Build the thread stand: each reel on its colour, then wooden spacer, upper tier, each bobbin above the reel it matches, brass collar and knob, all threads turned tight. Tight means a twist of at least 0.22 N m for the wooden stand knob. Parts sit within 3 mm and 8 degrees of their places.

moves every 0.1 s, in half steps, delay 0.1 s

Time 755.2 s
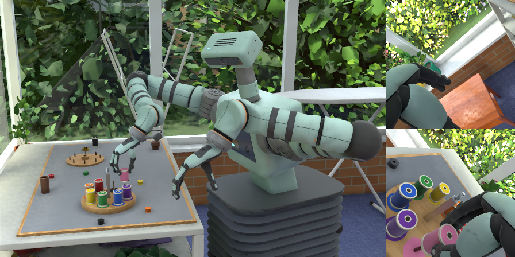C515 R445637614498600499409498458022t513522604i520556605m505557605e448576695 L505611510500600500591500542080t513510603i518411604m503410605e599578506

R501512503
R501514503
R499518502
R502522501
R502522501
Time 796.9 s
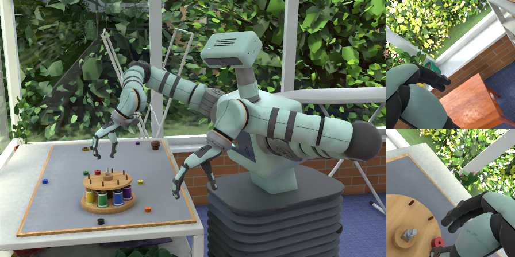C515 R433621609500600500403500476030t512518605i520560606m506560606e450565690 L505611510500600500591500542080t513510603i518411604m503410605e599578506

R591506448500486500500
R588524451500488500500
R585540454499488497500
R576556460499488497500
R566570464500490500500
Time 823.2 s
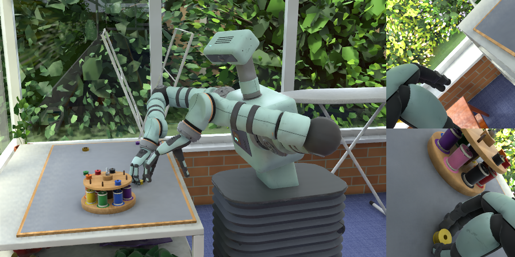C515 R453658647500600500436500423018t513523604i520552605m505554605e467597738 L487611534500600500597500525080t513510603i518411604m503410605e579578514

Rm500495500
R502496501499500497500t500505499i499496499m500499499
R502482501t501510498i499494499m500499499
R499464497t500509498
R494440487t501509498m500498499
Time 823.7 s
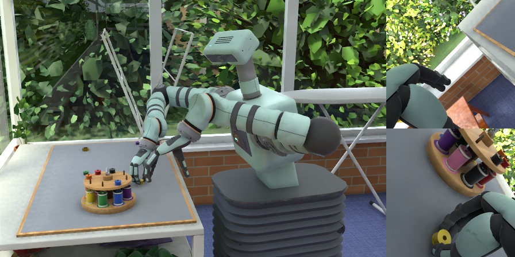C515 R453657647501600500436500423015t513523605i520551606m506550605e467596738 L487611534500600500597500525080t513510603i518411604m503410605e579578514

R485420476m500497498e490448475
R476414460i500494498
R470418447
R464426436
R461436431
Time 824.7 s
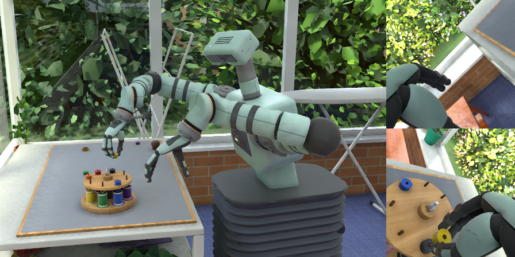C515 R435623617501600500435501424014t513524604i520550606m506550605e458578709 L487611534500600500597500525080t513510603i518411604m503410605e579578514

R451496418t502511497
R456522427
R464542440
R478546467
R491538490
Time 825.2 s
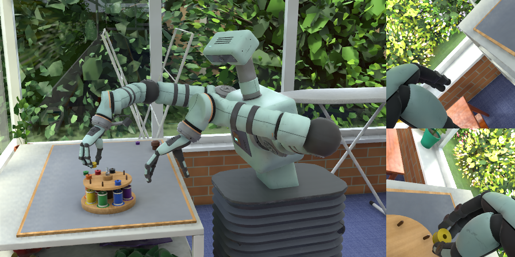C515 R422625595502600501435501424014t513525604i520551606m505550605e458583685 L487611534500600500597500525080t513510603i518411604m503410605e579578514

R497520501
hold
hold
hold
R503500503495500496500
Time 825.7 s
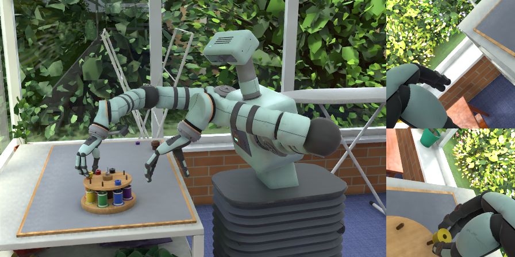C515 R421631594501600500435500424014t513525604i520551606m505550605e458587683 L487611534500600500597500525080t513510603i518411604m503410605e579578514

R502502505491500495500
R501500504489500494500
R501502504489500494500i498491497
R501506504
R501510503
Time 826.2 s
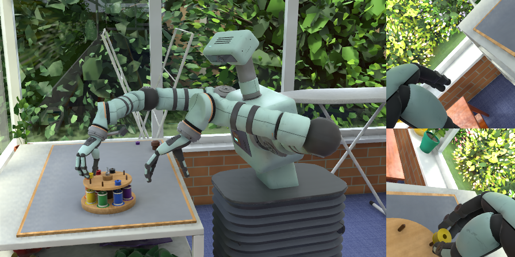C515 R421632594505600493435498424014t513525604i520551606m505550605e457589685 L487611534500600500597500525080t513510603i518411604m503410605e579578514

R504514501
R503516503
R501514503
R501510503
R503504503
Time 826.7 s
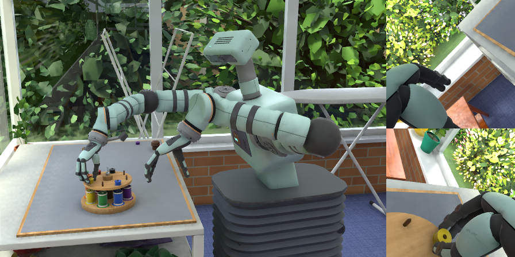C515 R421637594506600492435498424014t513525604i520551606m505550605e457592686 L487611534500600500597500525080t513510603i518411604m503410605e579578514

hold
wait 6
Rt501505499i499495499m500499500
R503494503t500501500i500499500m500499500
Rt500499500i500501500m500501500
R501496503t500498500i500502500m500502500
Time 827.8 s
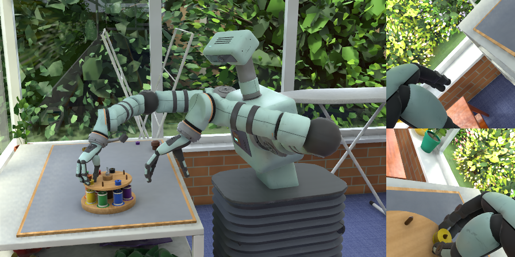C515 R421637594505600492435498424015t513524604i520551606m505551605e457592686 L487611534500600500597500525080t513510603i518411604m503410605e579578514

Rt500498500i500502500m500503500
R503494503t500497500i500503500m500503500
R502480505t500494500i500508499m500507500
R498466510t500497500i500507499
R490458539m500505500
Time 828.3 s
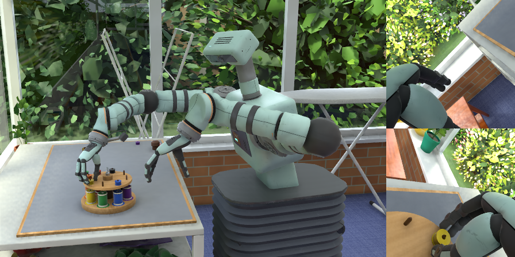C515 R421637594505600492435498424021t512521605i520554606m505554605e457592686 L487611534500600500597500525080t513510603i518411604m503410605e579578514

R482456572502500501500e495474554
R475472593504500501500
R471490602504500501500t500498500i500501500m500502500
R470504606504500501500
R469510604
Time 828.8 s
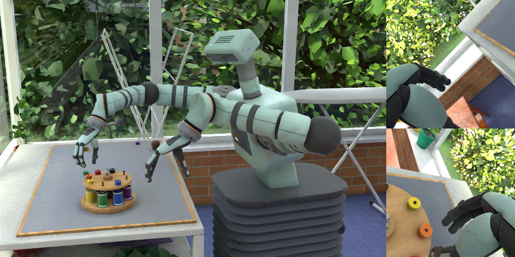C515 R415628613504600494435498424030t512518605i520561605m505560605e456587702 L487611534500600500597500525080t513510603i518411604m503410605e579577514

R470514602502500501500
R471518602504500501500
R471524602504500501500
R472526601504500501500
R472532601e518514551
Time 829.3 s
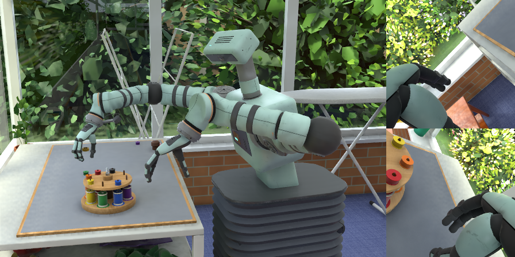C515 R407634641503600496435499424032t512517605i520562605m505562605e460591723 L487611534500600500597500525080t513510603i518411604m503410605e579578514

R472536596504500501500e520514545
R474542590503500503500
R477546581
R486542557502500501500
R494532530
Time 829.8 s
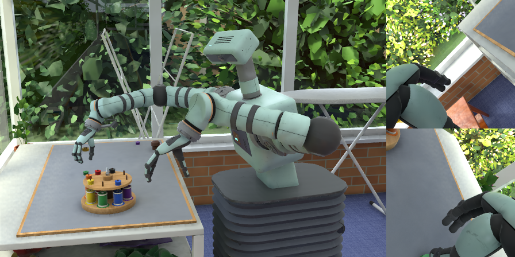C515 R399645667501600499435500424032t512517605i520562605m505562605e466596736 L487611534500600500597500525080t513510603i518411604m503410605e579578514

R498516510502500501500
hold
hold
hold
hold
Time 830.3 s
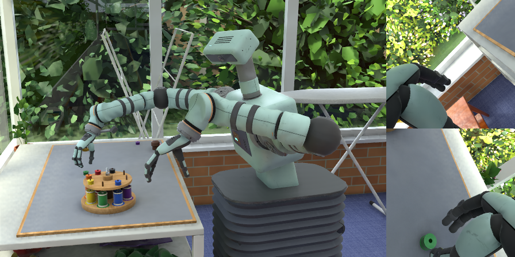C515 R398650671501600500435500424032t512517605i520562605m505562605e467598737 L487611534500600500597500525080t513510603i518411604m503410605e579578514

hold
hold
R503496499
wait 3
R501508498499500502500
R501518498
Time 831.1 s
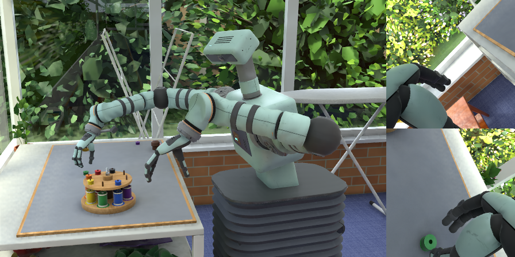C515 R398650671501600500435500424032t512517605i520562605m505562605e466598737 L487611534500600500597500525080t513510603i518411604m503410605e579578514

R502526501
R502530501t501504500i500497500m500497500
R502524501t501506500i500495500m500495500
R502516501i500495500
R502508501t500505500i500495500m500495500
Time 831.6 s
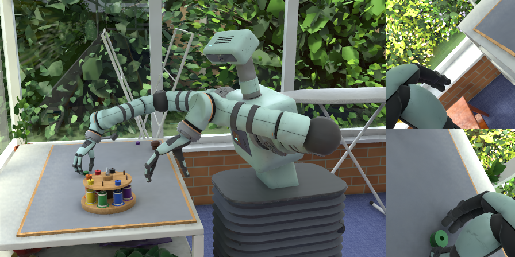C515 R397657670500600500435500424027t513519605i520559605m505559605e466602736 L487611534500600500597500525080t513510603i518411604m503410605e579578514

Rt500504500i500495500m500495500
Rt500504500i500495500m500495500
R502498501t500505500i500494500m500495500
Rt500506500i500494500m500495500
Rt500502500i500497500m500499500
